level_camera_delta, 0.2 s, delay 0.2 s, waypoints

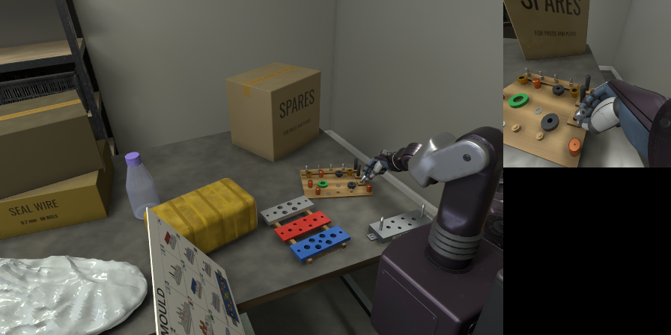R 354 701 1049, -56 82 6, 9 -1 100, 10, tips 12 27 104, 20 51 106, 5 47 104, -8 35 48, -18 34 43. Base. Camera 741, -4 52 85, 100 7 0

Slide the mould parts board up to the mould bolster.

R498496502500497481490t502510497i499491497m500498499r500500500l500501499 B500500500
